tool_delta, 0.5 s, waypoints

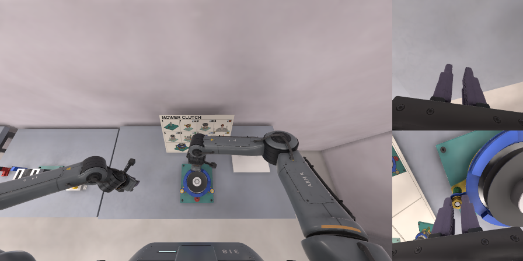R 4 798 120, 0 100 0, -12 0 -99, 16. L -326 744 21, 0 100 0, 87 0 -50, 20. Base. Head 0 67. Camera 902, 0 92 39, 100 0 0

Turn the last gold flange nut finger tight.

R501499500500501555484 L500500500498500500500 B500500500
